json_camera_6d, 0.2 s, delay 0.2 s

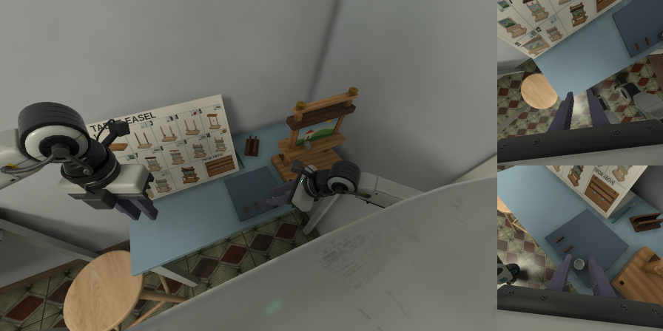R 85 104 637, -50 30 81, 45 -71 54, 39. L -248 115 448, 0 61 80, 100 0 1, 30. Base. Head -23 53. Camera 1353, 0 -61 -80
{"right": {"position": [0.085, 0.104, 0.637], "rotation": [-0.738, -0.637, -0.221, 0.454, -0.712, 0.537], "gripper": 0.039}, "left": {"position": [-0.248, 0.115, 0.448], "rotation": [-0.006, -0.795, 0.606, 1.000, -0.004, 0.005], "gripper": 0.030}, "base": [0.000, 0.000, 0.000], "head": [-0.400, 0.919]}

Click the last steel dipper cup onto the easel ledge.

{"right": {"position": [0.085, 0.120, 0.659], "rotation": [-0.738, -0.639, -0.215, 0.454, -0.707, 0.543], "gripper": 0.039}, "left": {"position": [-0.248, 0.115, 0.448], "rotation": [-0.006, -0.795, 0.607, 1.000, -0.004, 0.005], "gripper": 0.030}, "base": [0.000, 0.000, 0.000], "head": [-0.399, 0.919]}
